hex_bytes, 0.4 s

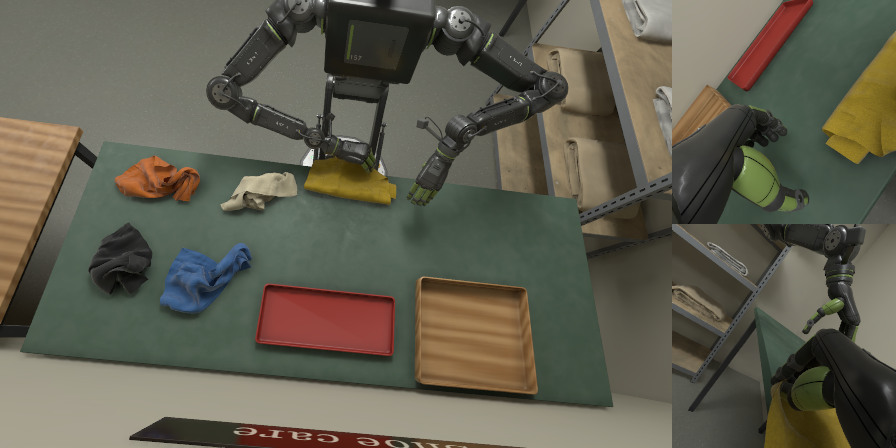R 200 974 576, 60 79 -13, 77 -61 -19, 0, tips 14 42 124, 21 49 125, 3 48 126, -13 48 121, -28 50 109. L 334 906 454, -1 100 0, 50 0 86, 73, tips 15 -3 124, 21 -91 125, 4 -91 125, -12 -92 122, -28 -93 108. Base. Camera 1005, 8 94 33, 100 -8 0

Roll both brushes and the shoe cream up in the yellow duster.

8008008008008008007CF7CD4F78B680EA148547FE9B28268029477FC80F93B7F58008008008008008003CD800800800800800800800800800800800800800800800800800800
